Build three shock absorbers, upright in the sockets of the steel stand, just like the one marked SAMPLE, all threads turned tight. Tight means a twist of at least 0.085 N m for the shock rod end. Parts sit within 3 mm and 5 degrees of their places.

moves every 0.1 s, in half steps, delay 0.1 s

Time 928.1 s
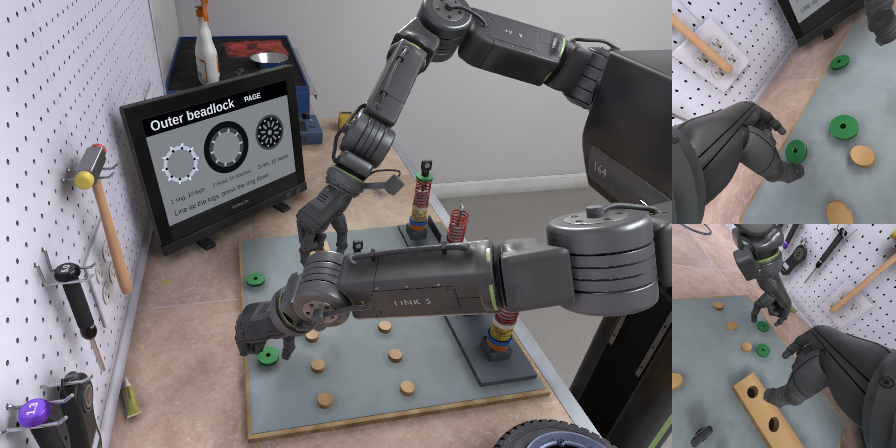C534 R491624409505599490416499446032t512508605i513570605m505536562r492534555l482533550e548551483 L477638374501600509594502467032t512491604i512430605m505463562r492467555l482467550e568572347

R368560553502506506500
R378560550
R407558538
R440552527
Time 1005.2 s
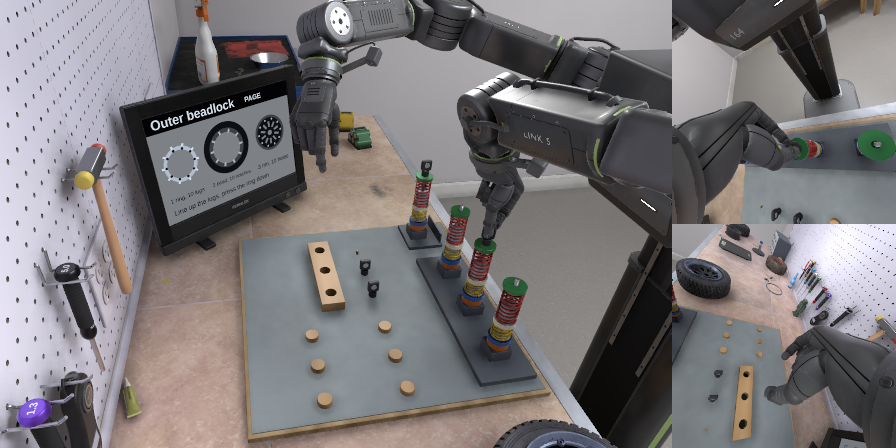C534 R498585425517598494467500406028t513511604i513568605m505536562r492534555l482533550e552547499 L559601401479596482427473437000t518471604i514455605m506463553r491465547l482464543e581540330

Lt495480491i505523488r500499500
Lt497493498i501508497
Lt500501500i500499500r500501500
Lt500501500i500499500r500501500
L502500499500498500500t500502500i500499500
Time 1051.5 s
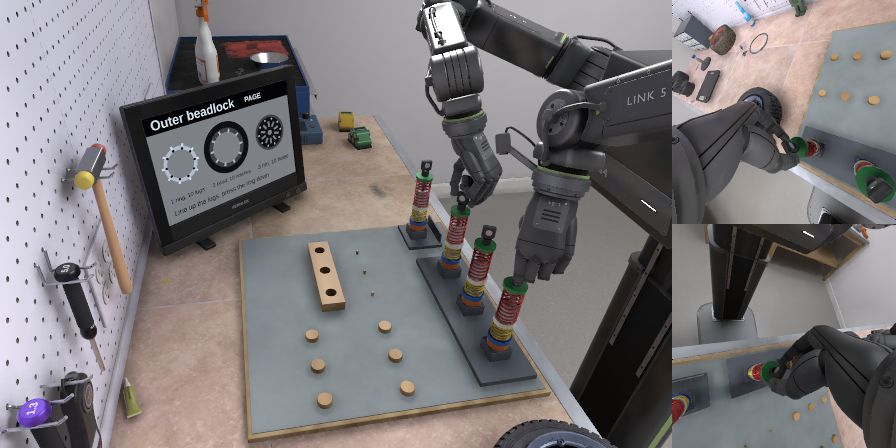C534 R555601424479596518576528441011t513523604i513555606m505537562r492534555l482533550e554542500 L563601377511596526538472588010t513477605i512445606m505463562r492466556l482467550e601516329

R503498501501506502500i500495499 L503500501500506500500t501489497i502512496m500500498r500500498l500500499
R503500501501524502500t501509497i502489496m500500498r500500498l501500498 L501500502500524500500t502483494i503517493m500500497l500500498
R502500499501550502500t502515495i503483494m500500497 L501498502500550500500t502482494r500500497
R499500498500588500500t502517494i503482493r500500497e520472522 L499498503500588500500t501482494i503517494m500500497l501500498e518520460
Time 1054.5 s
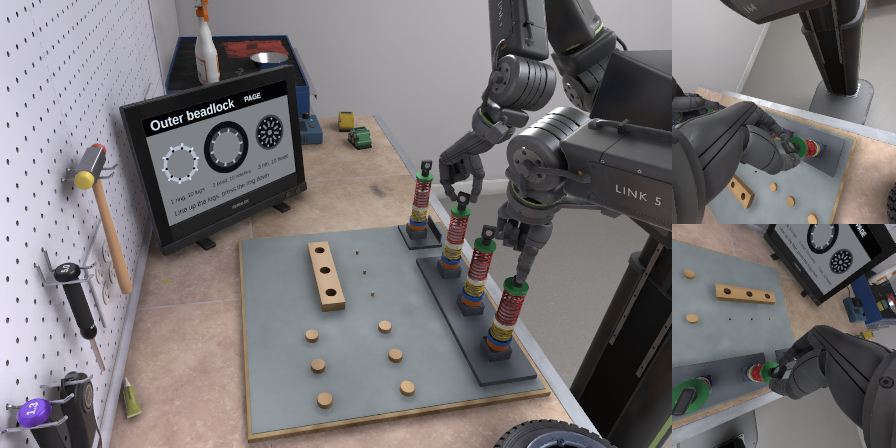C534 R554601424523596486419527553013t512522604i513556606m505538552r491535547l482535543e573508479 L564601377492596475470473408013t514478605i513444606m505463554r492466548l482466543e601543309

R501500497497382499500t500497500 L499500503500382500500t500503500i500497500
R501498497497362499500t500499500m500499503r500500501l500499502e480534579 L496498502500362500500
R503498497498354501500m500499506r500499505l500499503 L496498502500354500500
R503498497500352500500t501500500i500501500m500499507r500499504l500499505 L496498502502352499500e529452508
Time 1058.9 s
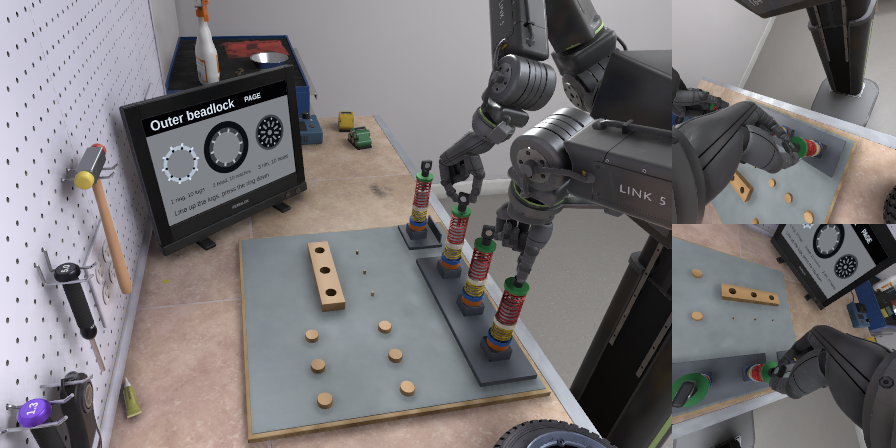C534 R554601424521596484425527561009t513524604i513552605m506538552r491535547l482535543e574507477 L564601377489596476461473412008t513475605i513447605m505462553r492465547l482465543e601543310

R503498501
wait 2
Rt501509498i501491498 Lt500491497i501509497r500499500
R503498501500498500500t500501500i500499500 Lt500501500i500501500r500500499
Rt500499500i500501500 Li500499500r500501500
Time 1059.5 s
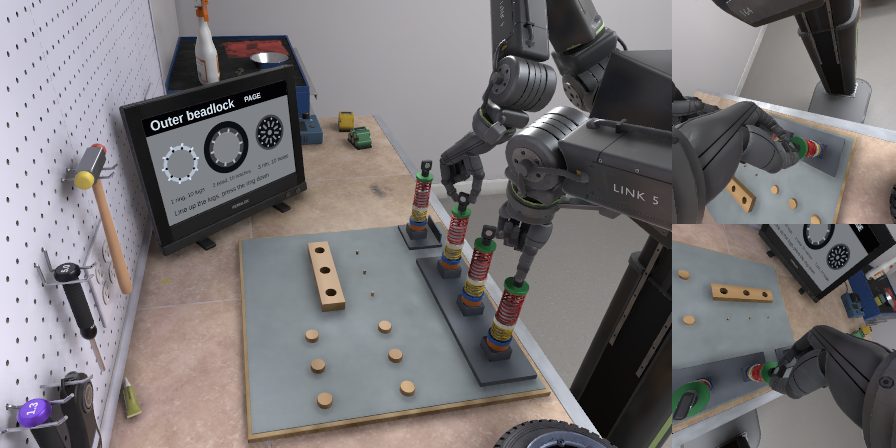C534 R554601424521596483426527562009t513524604i513553606m506538552r491535547l482535543e574507477 L564601377489596476460473412009t513476604i513446605m505462553r492465547l482465543e600543310

R503500501500494500500t500498500i500501500 L503498501500494500500t500501500i500499500r500501500
R501500502500476500500t500498500i500502500 L501500502500474500500t500501500i500498500e508492499
R500500500500450500500t500497500 L501500502500448500500t500502500i500498500
R500500500500412500500t500497500i500503500 L499498503500412500500t500504500i500496500r500499500
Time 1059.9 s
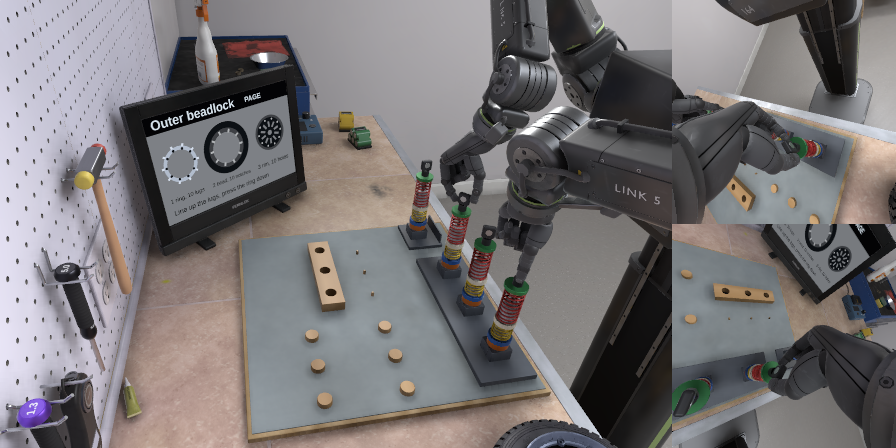C534 R554601424523596486419527553014t512521604i513556606m506538552r491535547l482535543e573508478 L564601377492596475471473408013t513478605i513444606m505462553r492466547l482465543e601542309

R501500497499382498500t500499500e481524566 L497498503500382500500i500497500e536476488
R503500497499362498500i500503500m500499503r500500501l500499502 L496498502500362500500t500502500m500501504r500500502l500500502
R503498497497354499500m500498506r500499503e477542583 L496498502500354500500m500500505r500501505l500501503e537456500
R503498497498352501500m500499507l501498505 L497498499502352499500m500500505r500501504l501503504
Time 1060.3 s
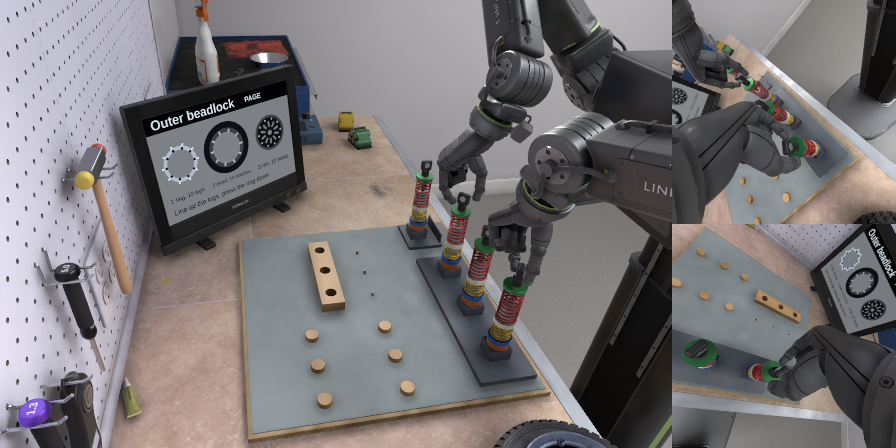C534 R555601424528596502404528498016t512520604i513558606m506537554r491535548l482535544e570513489 L564601377508596473528472408017t513481605i513441606m505463555r492465548l482465544e608537308

R504498498498352501500m500499506r500499506l500500503 L497498499502352499500m500500505l501502504e515468509
R506498498498352501500m500500502l500500503 L497498499502352499500m500500504r500500502l500500503
R506500498500350500500m500500502 L498498496502350499500m500501503l500500503
R506500498500350500500r500500502e462578539 L498498496500350500500m500500502r500500502
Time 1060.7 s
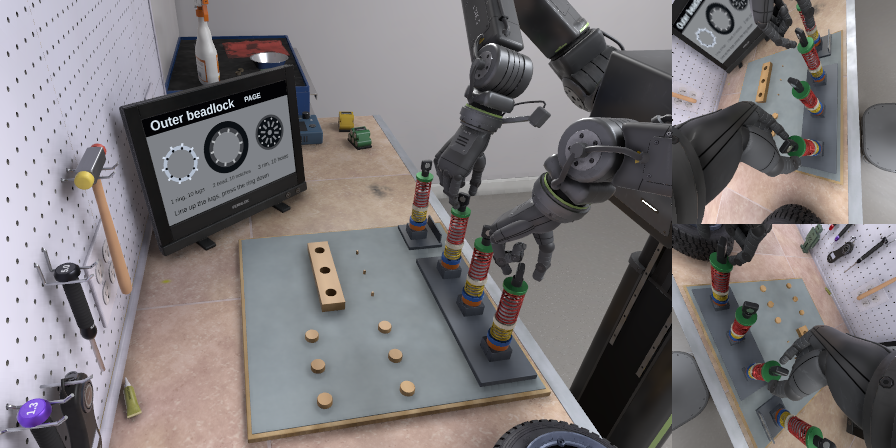C534 R555601424516596524445529421016t512520604i513559606m506536560r491534554l481534548e565523501 L564601377527596491590472467017t513481605i513441606m505463561r492466553l482467549e609532310

R507500501500350500500m499500502l501500501 L500498496500350500500r500500502
R507500501499350498500 L503498497500350500500m500500501e467438567
R508500503499350498500 L505498496500350500500r500500502e466436576
R508500503499350498500m500501501l500499501 L505498496500350500500
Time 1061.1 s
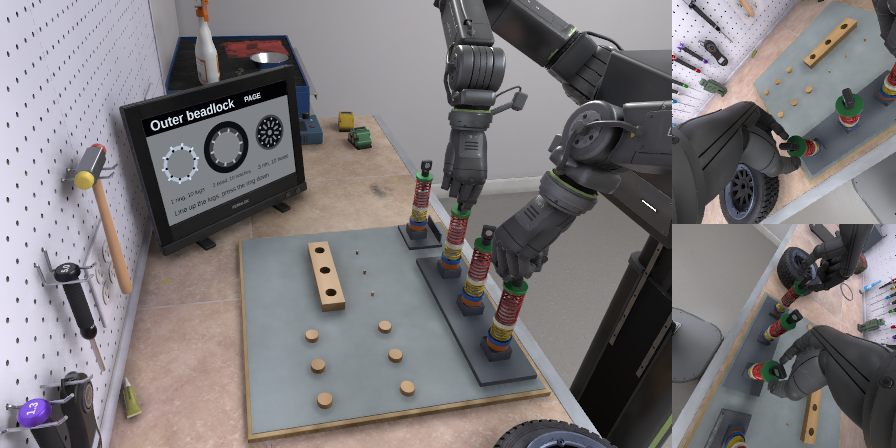C534 R555601424496596529513529405016t512520604i513559606m505536562r491534555l482534549e559535504 L564601377526596512589471536017t513481605i513441606m505463562r492466554l482467550e605523319

R508498503497358499500e466552470 L505498496498356501500e469448577
R505498502497396499500 L506498498498396501500
R503498501499442498500 L504498498498442501500
hold
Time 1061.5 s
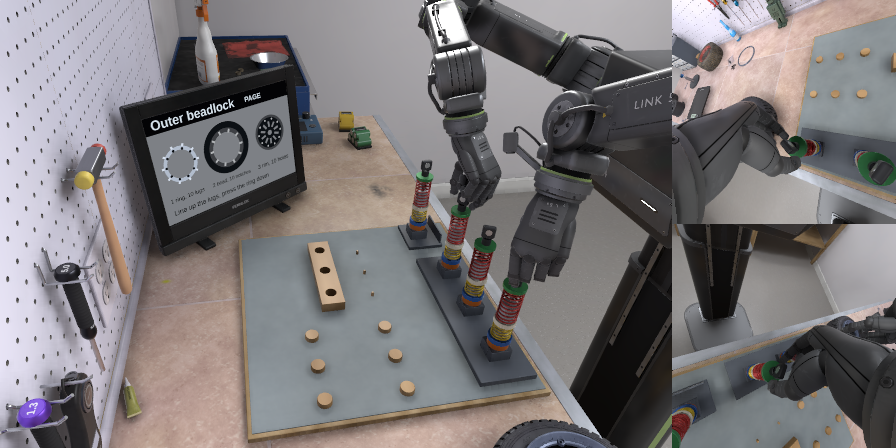C534 R555601424479596518574528439016t512520604i513560606m505537563r491533555l482533550e554542500 L563601377511596526540472587017t513481605i513441606m505464562r492466556l482467550e601516329

R504500498500494500500
hold
R503500501
hold
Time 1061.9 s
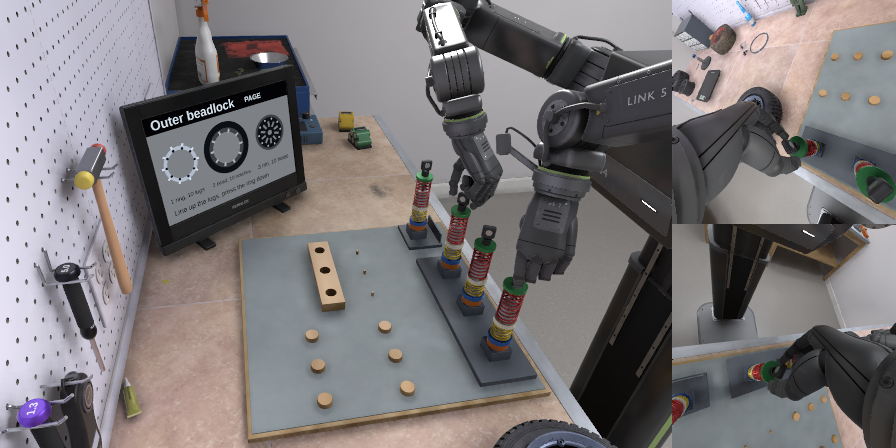C534 R555601424478596517576528441016t512520604i513560606m505537563r491533555l482533550e554542500 L564601377510596526538472588017t513481605i513441606m505464562r492466556l482467550e601516329

Rt500505500i500493499 Lt500494500i500506500
hold
R501498502500502500500t500505500i500493500 Li500506500
Rt500502500i500499500 L503500501500502500500t500495500
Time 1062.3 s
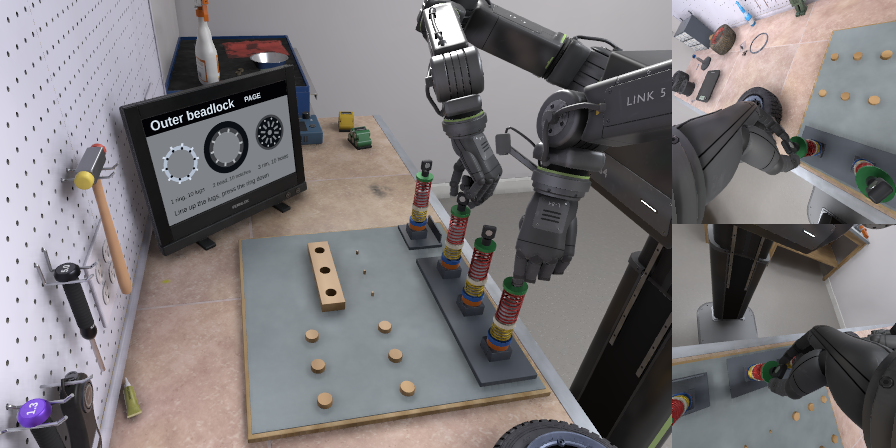C534 R555601424478596517576528441011t513523605i513555605m505537563r491533555l482533550e554543500 L563601377511596526538472588011t513477605i513444606m505464562r492466556l482467550e601516329

Rt501506498i501494498m500500499 Lt500494498i500508498r500500499
Rt501513496i502487495m500500497r500500498l501500498 Lt501487496i502514495m500500498r500500498l500500498
R502500499500514500500t502517494i503482493 L501500502500514500500t501482493i503520492m500500497l501500498e502498499
R502498499500536500500i503483494m500500497r500500497 L501498502500536500500i503518493r500500497
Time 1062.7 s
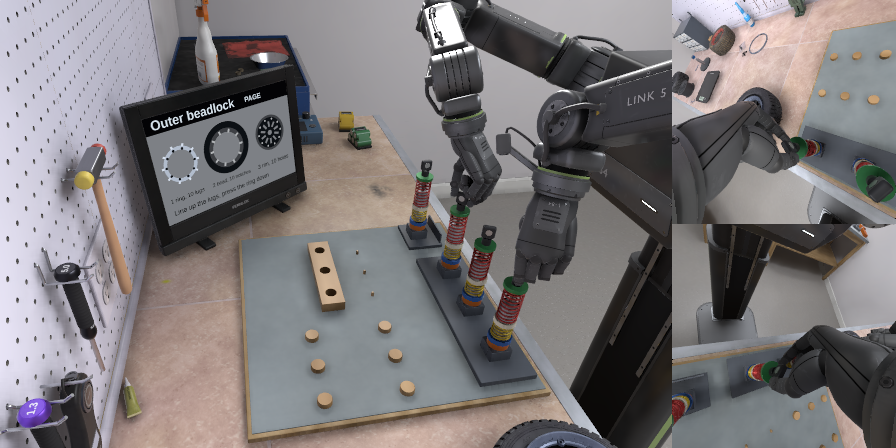C534 R555601424479596518575528439008t513524604i513553605m505537560r491533554l482533548e554543501 L563601377511596526539472588008t513476604i513447605m505464561r492466554l482467549e601516329

R501498497501570502500t502517494m500500497l501500498e516476517 L499498503500570500500t501481494i503518494m500500497l501499498
R499498498501604502500r500500498 L500498504501604502500r500500498
R497498499501630502500m500500497r500500498l500500498e532446521 L500498504501628502500m500500497r500500498l500500498e530538436
R497498499501642502500 L500498506501642502500e529560423
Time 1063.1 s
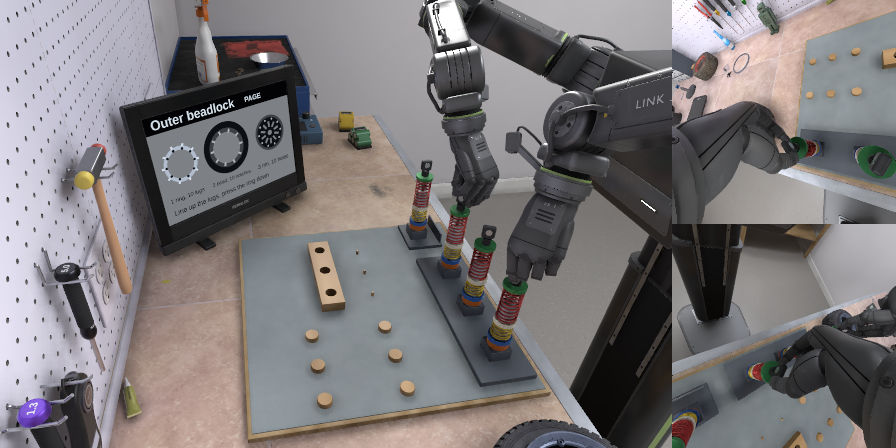C534 R555601424487596525545529416008t513525604i514553605m505537558r492533552l483533547e558538504 L563601377520596519570472565008t513475604i513447606m505463558r492466552l483467547e604519323

R496498502498648501500t502516495m500500498r500500498l500500498 L502498506501648502500t501482494i503519493m500500497r500500498l500500498
R496498502498648501500m500500498r500500498 L502500506501648502500
R497498503498648501500e541418468 L502500504501648502500m500500498r500500498l500500498
R499498503500648500500m500500498r500501498l500501499 L504500505499648503500
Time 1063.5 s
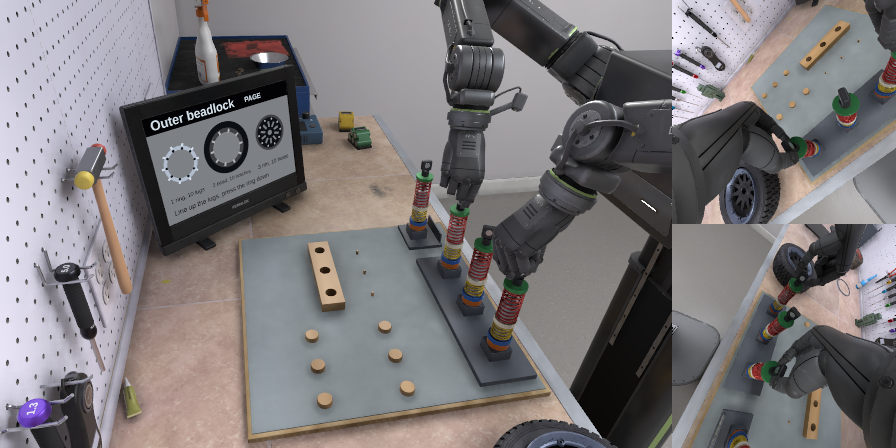C534 R554601424512596526460529413008t513525604i514553605m505537555r492533549l482533545e564526503 L563601377528596496595472483008t513475604i513447606m506463555r492466549l482467545e608530311

R498498505501650502500 L504498505499650503500m500499498r500499498l500499499
R498498505501650502500e530432425 L506498504501650502500
R499498507499652503500 L506498504501650502500
R500498506499650503500m500501499r500501499l500501499e527448413 L508500503501650502500
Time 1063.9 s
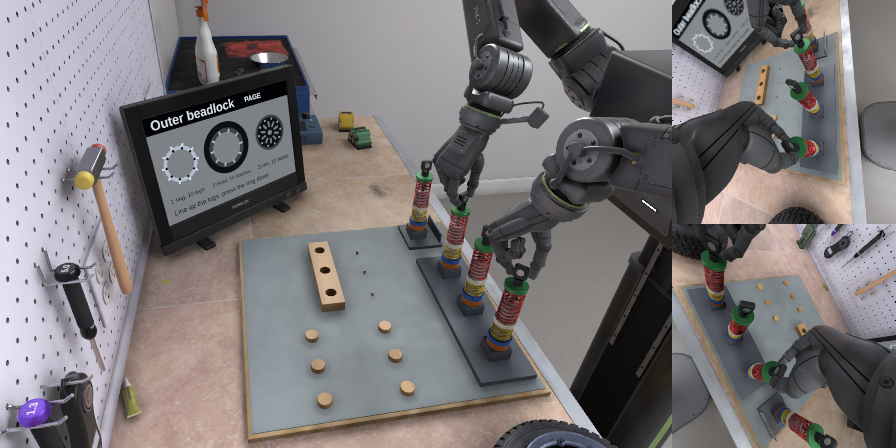C534 R554601424526596512412529463008t513525604i514553605m505537553r492534548l482534544e570514492 L564601377517596478559472424008t513475604i513447606m506462553r492465548l482466544e608538307

R503498507501650502500 L508500503501650502500r499499499l500499499
R503498507501650502500 L507498501501650502500e454518521
R505498507501624502500e505488438 L507498501500626500500
R504498505501580502500e498498464 L505498502500580500500
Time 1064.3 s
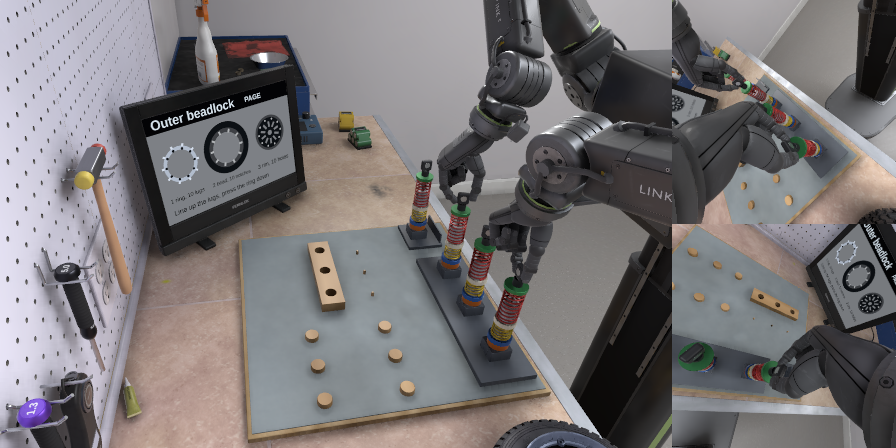C534 R554601424525596489413528541009t512525604i514553605m505538553r492535547l482535543e573508479 L564601377495596473483473405008t513475604i513447606m506462553r491465547l482465543e602542309

L503500503500538500500
Rt504517494r500501500
hold
L503498501
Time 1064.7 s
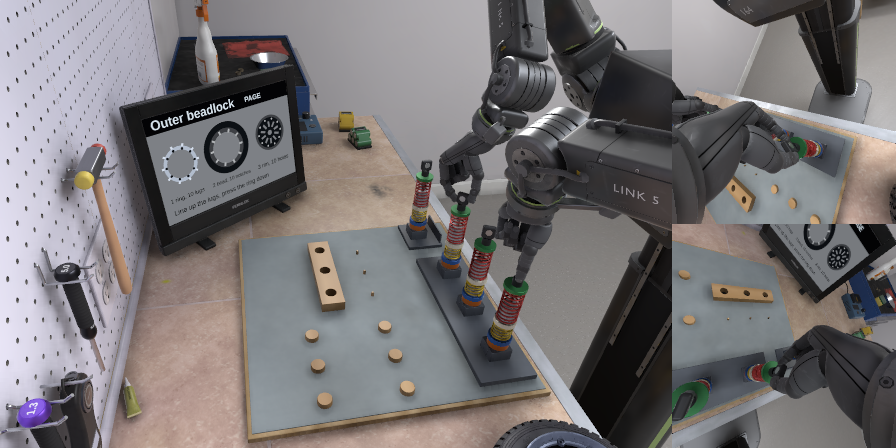C534 R554601424521596483426527561008t512525604i514553605m505538553r492535547l482535543e573508478 L564601377489596476460473412008t513475604i513447606m506462553r491465547l482465543e600542310

Rt502513496i501488496 Lt500487496i503514495
Rt500504499i500496499 Lt500495499i501505499
Rt499499500i500501500 Lt500501500i500499500
Rt500499500 L503500501t500501500
R501498502500496500500t500498500i500501500 L503500501500496500500t500502500i500499500
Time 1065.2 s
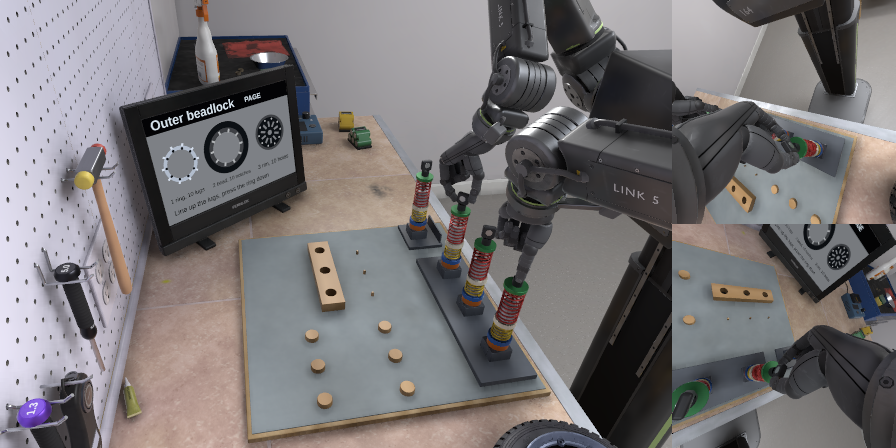C534 R554601424521596483426527561011t512523604i513555605m505538553r492536547l482535543e573508478 L564601377489596476460473412011t513477605i513445606m506462553r491465547l482465543e600542310

R501498502500478500500t500498500i500502500 L501500502500478500500t500502500i500498500
R500498500500456500500t500498500 L501500502500456500500t500504500i500495500m500500501r500500501l500501501
R502500499500424500500 L499500503500424500500m500501505r500502503e526486489
R501500497500398500500 L499498503500398500500i500498500m500500505r500501505l500502504
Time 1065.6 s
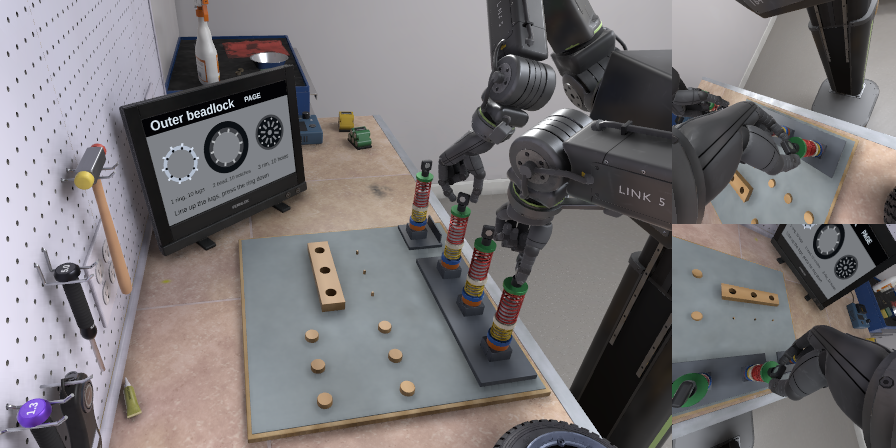C534 R554601424525596490412527539014t512521604i513557605m505538553r492536547l482535543e572509481 L564602377496596473486473405016t513480605i513440606m506463556r491466549l481466544e602542309

R501500497499382498500e483528565 L496498502500382500500t499501500m500500505
R501498497499376498500 L496498502500374500500m500500505r500500502
R503498497499372498500t500499500m500500501r500499501l500500501 L496498502502372499500m500501503r500500502l501500504e530462501
R503498497498372501500i500501500m500499505r500500503l500500502 L498498501502372499500m500501503
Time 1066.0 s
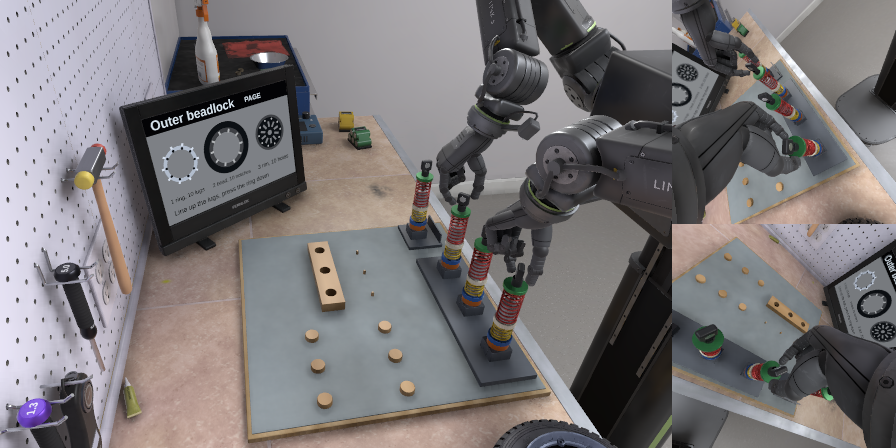C534 R554601424528596507406528482014t512521604i513557605m505538553r492535547l482535543e569514491 L563602377512596475543473414017t512481605i513440606m506463561r491466552l482467547e608537308

R506500498498372501500r500499503l500499503e479550565 L497498499502372499500r500500502e510472509
R504500500498378501500t501499500m500500505r500498504l501498505 L499498498502378499500r500500502
R504500500498412501500m500500505r500499505 L499498498500410500500
R502498499500450500500i499501500l500500502 Lt500499500
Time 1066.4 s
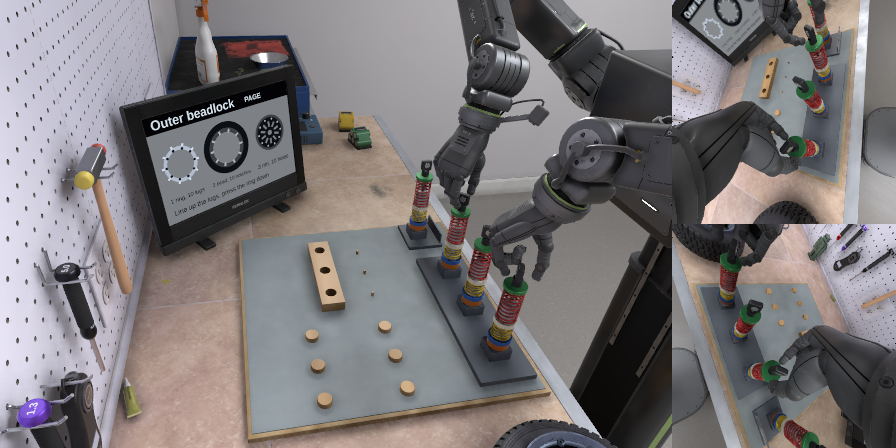C534 R555601424518596522438528427016t513520604i513558605m505537559r492533552l482533548e566522501 L563601377525596489587473459017t512481605i513440606m506464562r491466555l482467550e610533309

R502498499m500499503l500500501 Lr500500501
Rr500500502l500500501
R503500501500500500500m500500501
hold
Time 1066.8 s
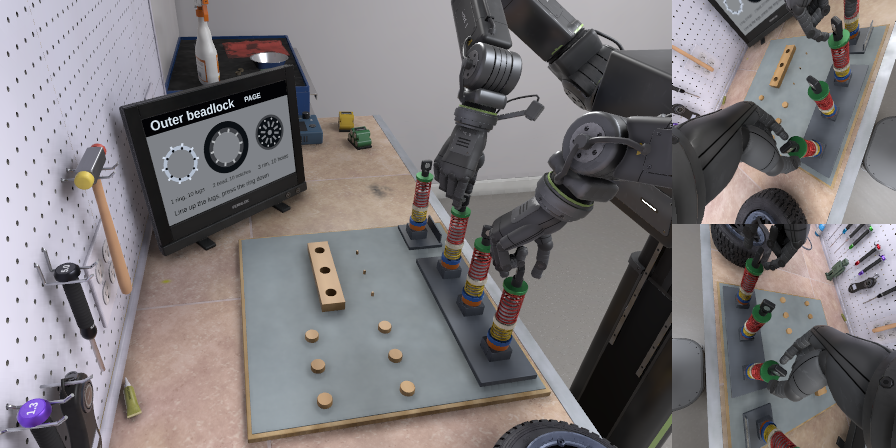C534 R554601424516596523444528422016t513520604i512559605m505536562r492534556l482533549e565523502 L563601377526596491590473466016t513480605i513440606m506464562r491466555l482467550e609532310

Rt500504500i500495500l500500501 Lt500494500i500507500
L502498504
Ri500495500 Li500507500
R503498501500502500500t500503500i501495500 L503498503500502500500t500495500i501508500
Rt500503500i501495500 Lt500495500i501507500
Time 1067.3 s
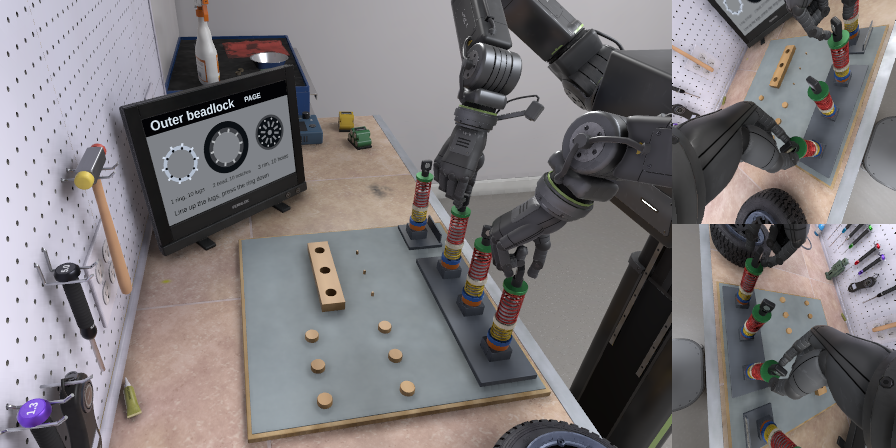C534 R554601424516596523444528422009t513524604i513554605m505537562r492534556l482533550e565523502 L563601377526596491590473466006t513474605i513448606m506464562r491466555l482467550e609532310

Rt500503500i501495500 L503500501t500495500i501508500
R503500501500502500500t499503500i500495500 Lt500494500
Rt499503500i500495500 L501500502500502500500t501489496i502513495m500499499r500500499l500500499
R503500501500514500500t500503500i501495500 L503500501500514500500t502478490i504522489m500500498r500500497l500500498
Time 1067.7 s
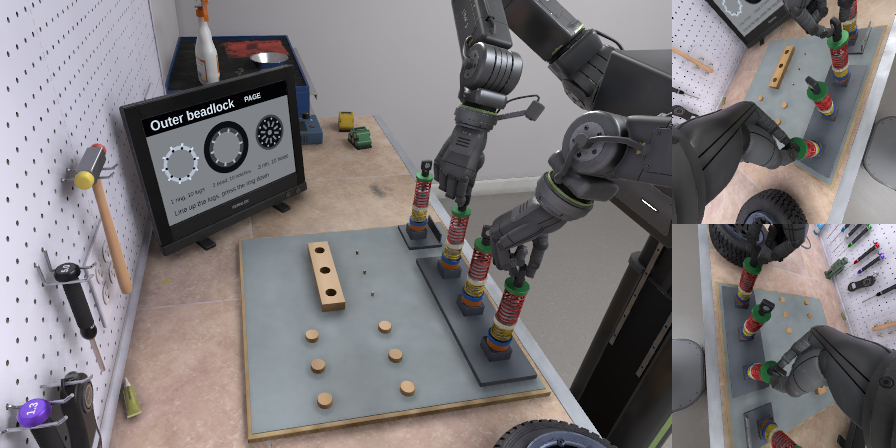C534 R554601424517596523443528423004t513527604i513549606m505537562r492534556l482533550e565523502 L563601377526596491590473465001t513472606i513452607m506464562r491466555l482467550e609532310

R501498502500536500500t500501500i500498499 L503500503500536500500t504471484i507530482m500500497
R501498502501564502500t501510497i502489496m500500499r500500499l501500499e515466472 L503498503500564500500i506528483l501500498
R502500504501588502500t503521492i504479490m500500497r500500497l501500498 L506498504500588500500t503471485i506528484m500500497r500500498l501500498
R502498504501606502500t504528487i505473485e521452446 L506498504501606502500t502471486m500500497r500500498
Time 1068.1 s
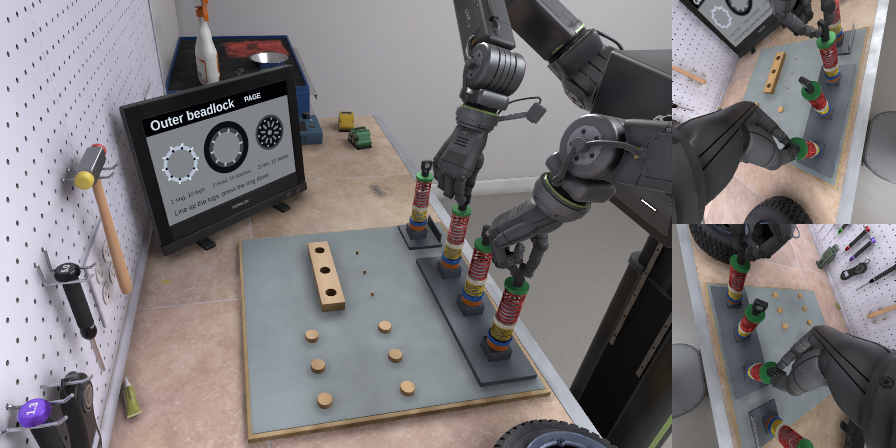C534 R554601424522596518424528442001t511528604i514545605m505537561r492534555l482533549e567519498 L563602378522596483576472441000t514471604i514455605m506464559r492466552l482467547e609535308

R500498504499614503500t505528487m500500497l500500498 L508498503501614502500r500500498l500500498
R500498506499606503500t507529486i505475485m500500497r500500498l500500498 L506498504501606502500m500500497r500500498l500500498e480526499
R500498506501586502500i505474485r500500498 L505498502500586500500
R502498506500566500500t509528487m500500497r500500498l500500498e509478459 L505498502500566500500m500500497r500499498l500499498
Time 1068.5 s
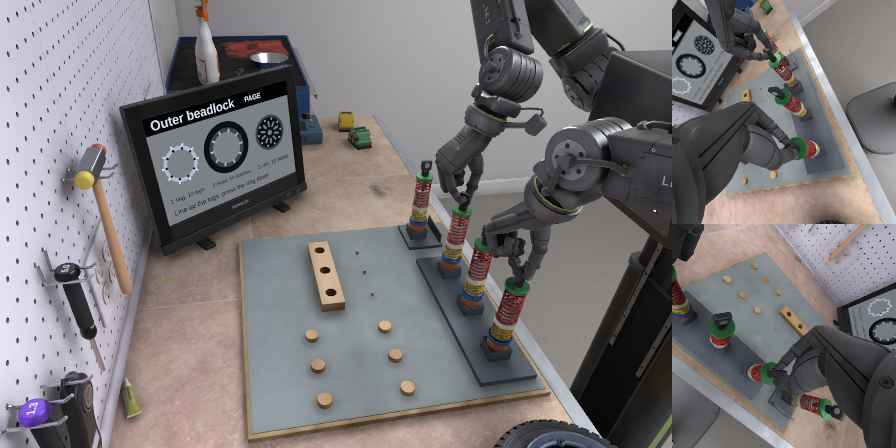C534 R554601424527596502404527494000t509529604i515545605m505537557r492534552l482533547e570513490 L563602377509596475531473409000t515471604i514455605m506464555r492466550l482467545e607540307

R503498503500554500500 L505498502500556500500
R503498503500550500500m500500498r500500498l500501498 L505498502500552500500
R503498503500550500500t510528486m500500498r500500498 L505498502500550500500t499471486i506529484m500499499r500499499l500499499
R503498503502550499500 L504498500498550501500
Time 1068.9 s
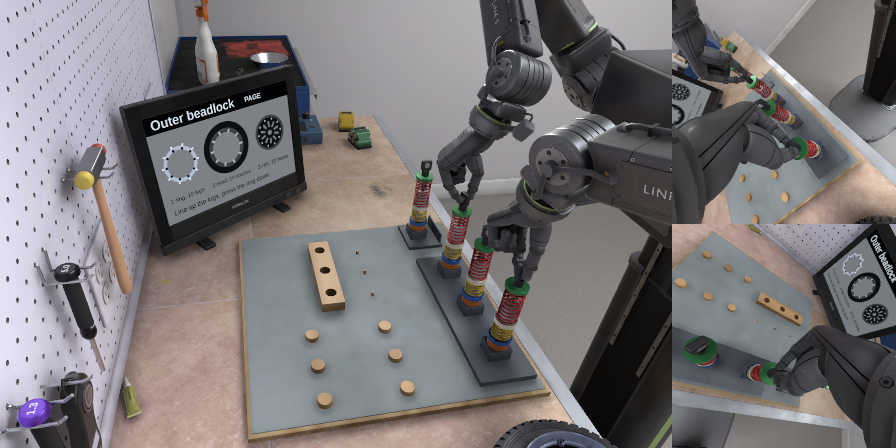C534 R554601424526596494407527523000t509529604i514545605m505537555r492534550l482534545e571510484 L564601378500596474502474404000t517470604i514454606m506463553r492465548l482466544e604542308

R503498503500550500500m500501498r500501498l500501498 L504498500498548501500
R504498505500548500500 L504498500498550501500t496472486i506530483r500499499e480504510
R504498505500548500500 L504498500500550500500
R503498503500548500500t511528486i505474485r499501499e507494474 L504498500500550500500
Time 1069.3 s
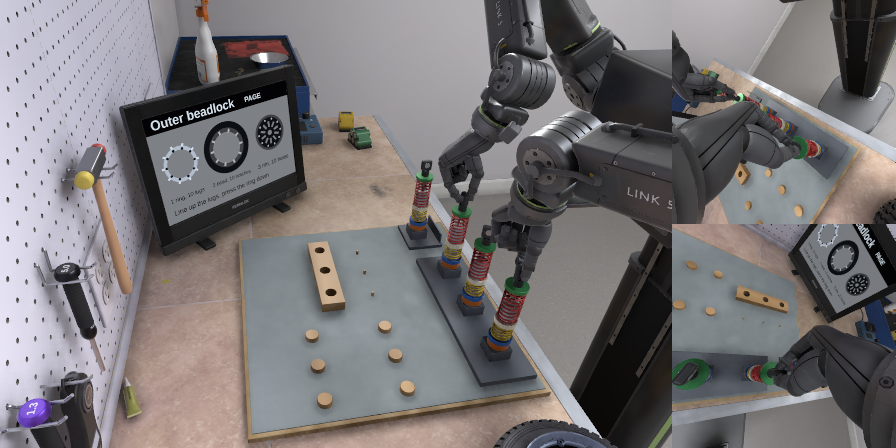C534 R554601424524596487415527545000t509529604i514545605m505538553r492534548l482535543e572509480 L564601378494596474478473406000t518469604i513454606m506463553r492464547l482465543e602543309

R503498503499550498500 L504498500498548501500
R505498502499542498500 L504498500498540501500
L504498500498526501500
Rt512528486r500501499 Lt494473486i506531482
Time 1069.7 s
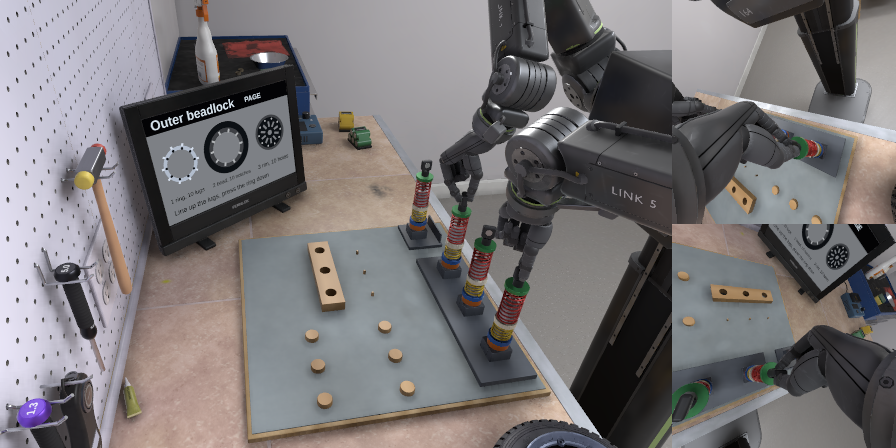C534 R554601424520596482429527565000t509529604i514545605m505538553r491535547l482535543e573508477 L564601378487596477455473414000t518469604i513454606m506463553r492464547l482465543e599545310

hold
hold
hold
Rt513528486
Rt511522491i503480490 Lt495479491i505525488
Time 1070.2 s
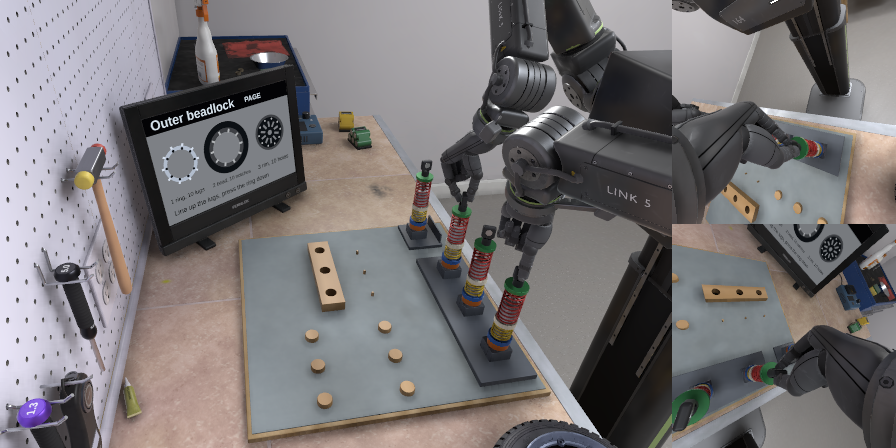C534 R554601424519596481431527567000t509529604i514545605m505538553r491536547l482535543e573508477 L564601378486596477453473416000t518469604i513454606m506463553r492464547l482465543e599545310

Rt504508498i501493497 Lt497493498i501509497
Rt499500500i500501500 Lt500501500i500499500
Rt500499500i500501500 Lt500501500i500499500
Rt500498500i499502500 L503500501500498500500t500501500i500498500
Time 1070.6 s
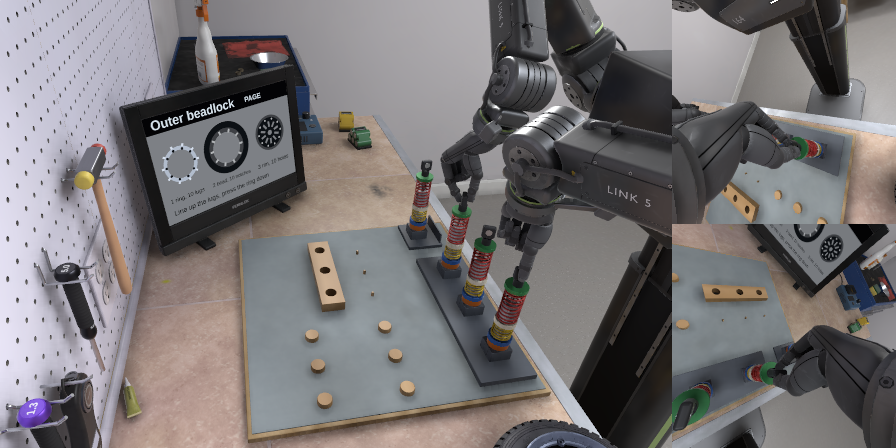C534 R555601424520596481431527567002t508528604i515547606m505538553r491536547l482535543e573508477 L564601378486596477453473416002t518471605i513452606m506463553r492464547l482465543e599545310

R501500502500498500500t501498500 Lt499502500i500498500
Rt502495500i499507500m500500501r500499501l500500501 Lt498505499i499494499m500500501r500501501l500500501
Rt503489500i499514499m500501503 Lt496512499i499488498m500502503r500501504l500501503
R501494502500498500500t503485500i499518499m500500504r500500504l500498504 L502494504498498501500t496515500i500484499m500501506r500501503l500501502
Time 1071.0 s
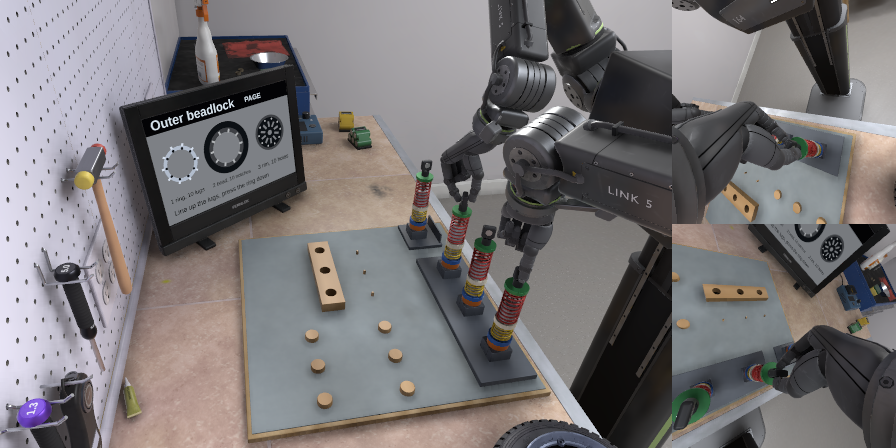C534 R554601424520596481431527567008t509524604i514551605m506538553r492535547l482535543e573508477 L564601377487596477454473415007t517474604i513448606m506463553r492465548l482465543e599545310

R497474508500492500500i499514500m500499507r500499504l500499503 L504476505500496500500t496514501i500486500m500500504r500501505l501502504e502482506
R493450514501482502500r500499506l501499505 L509454505500488500500t497507500m499500505r500501504l500500503
R492434529502452504500t501498500m500499505l501499503 L518438486504464498500m499500504r500501504
R496432543504422505500r500500504l501499503 L525432462506436498500l500500501
